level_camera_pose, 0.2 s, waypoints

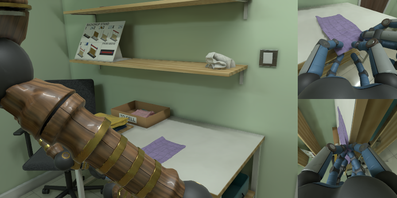R -50 608 1003, 31 24 92, -72 69 7, 3, tips 0 -11 178, 13 2 178, 0 11 178, -10 -1 178. L -125 622 1047, 90 31 31, 44 -68 -59, 42, tips 0 31 179, 31 0 178, 0 -31 179, -31 0 179. Base. Camera 617, -1 28 96, 100 4 0
R488652501531524592428569507003t500500500i500500500m500500500r500500500 L469655512590531531544432441042t500500500i500500500m500500500r500500500 B500500500

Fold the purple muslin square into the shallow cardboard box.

R487652501532524592428569507000t500522485i468499477m500467476r531502477 L469654513590531531544432441037t500498500i499500500m500501500r501500500
